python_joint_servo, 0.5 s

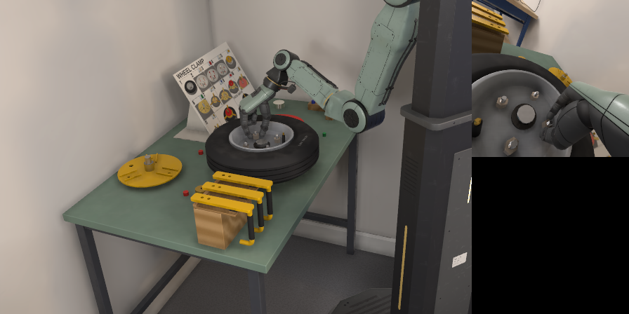R joints -11 13 97 33 -92 -58, 542 216 848, 0 0 -100, 25 97 0, 11, tips 22 36 149, 21 77 150, 8 54 84, -13 50 74. Torso joints 669. Base. Camera -956 907 1647, 82 -33 -47, -42 -91 -8
arm.servo_j([-0.200, 0.224, 1.701, 0.575, -1.602, -1.007])
arm.gripper.move(0.011)
arm.move_thumb(0.022, 0.036, 0.149)
arm.move_index(0.021, 0.077, 0.150)
arm.move_middle(0.008, 0.054, 0.084)
arm.move_ring(-0.013, 0.050, 0.074)
torso.move(0.669)
base.move(0.000, 0.000, 0.000)

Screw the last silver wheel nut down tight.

arm.servo_j([-0.201, 0.223, 1.699, 0.575, -1.600, -1.008])
arm.gripper.move(0.000)
arm.move_thumb(0.009, 0.048, 0.148)
arm.move_index(0.034, 0.065, 0.149)
arm.move_middle(0.008, 0.054, 0.083)
arm.move_ring(-0.014, 0.050, 0.074)
